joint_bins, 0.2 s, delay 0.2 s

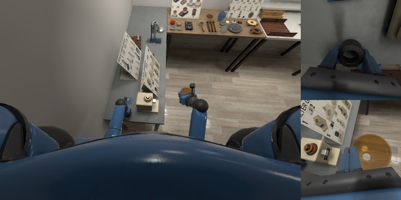R joints 9 -20 130 19 -69 155, 451 -209 310, 68 19 -71, 27 -96 0, 4. L joints 0 -2 75 0 -73 166, 396 215 34, -1 0 -100, -24 -97 1, 58. Torso joints 845. Base. Camera 91 0 988, 42 0 -91, 1 -100 0

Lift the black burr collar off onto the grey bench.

128 128 128 128 128 128 11 128 129 126 128 129 128 130 128 128 128 128
